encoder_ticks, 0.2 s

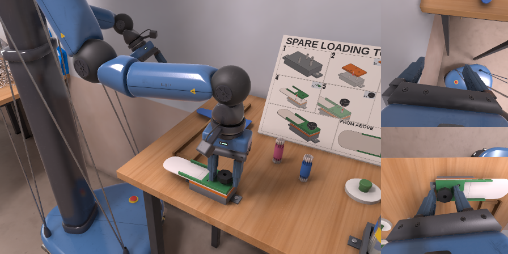R joints 17 19 78 0 -96 -92, 530 -354 907, 0 0 -100, -97 26 0, 45. L joints 4 -52 128 10 -42 145, 245 200 915, 57 -8 -82, -38 -91 -18, 94. Torso joints 800. Base. Camera 536 -882 1367, -13 84 -53, 99 15 -1
2243,2261,2931,2050,951,997,45,2090,1460,3502,2161,1568,3697,94,800,0,0,2048

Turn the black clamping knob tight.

2243,2262,2929,2050,952,881,28,2090,1460,3502,2161,1568,3698,94,800,0,0,2048
